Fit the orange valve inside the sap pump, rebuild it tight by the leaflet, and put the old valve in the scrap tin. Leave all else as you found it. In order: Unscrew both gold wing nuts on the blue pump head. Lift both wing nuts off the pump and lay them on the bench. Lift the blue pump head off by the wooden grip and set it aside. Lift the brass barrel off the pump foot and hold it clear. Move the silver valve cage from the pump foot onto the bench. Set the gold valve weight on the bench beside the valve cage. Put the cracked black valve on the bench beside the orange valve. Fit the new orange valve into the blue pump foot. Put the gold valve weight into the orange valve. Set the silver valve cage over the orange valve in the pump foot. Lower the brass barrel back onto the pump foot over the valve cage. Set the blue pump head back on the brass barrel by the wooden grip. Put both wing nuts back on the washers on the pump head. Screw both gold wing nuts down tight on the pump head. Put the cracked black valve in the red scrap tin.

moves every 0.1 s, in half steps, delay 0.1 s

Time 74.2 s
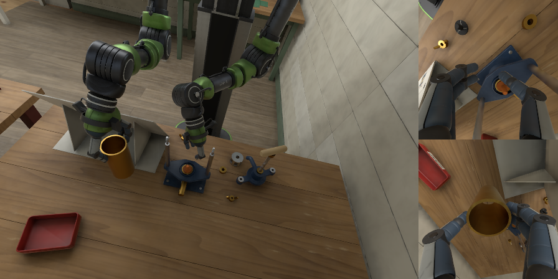C552 R451624331500600500539500592061t500460645i512538646m488539647e467597429 L510661359501600506552505415036t500528646i512474647m488474647e562601429

L604544500494500502500
L606532480494500502500
L599522470
L589518469496500500500
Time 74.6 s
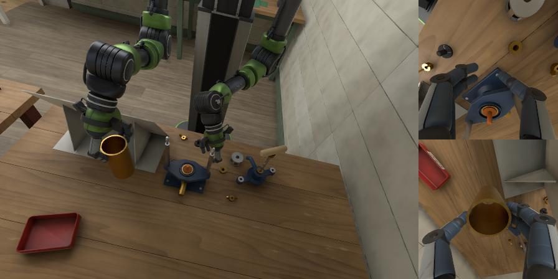C552 R451624331500600500539500592061t500460645i512538646m488539647e467597429 L528668359500600503552502415036t500528646i512474647m488474647e573604438

L576512470
L561510477494500499500
L541504486
L522502493
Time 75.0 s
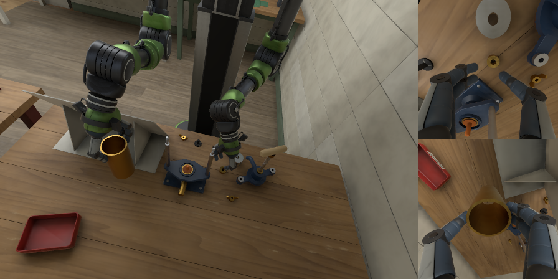C552 R451624331500600500539500592061t500460645i512538646m488539647e467597429 L540670354500600501552501415036t500528646i512474647m488474647e577604441

L511500498
hold
hold
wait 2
L503516501
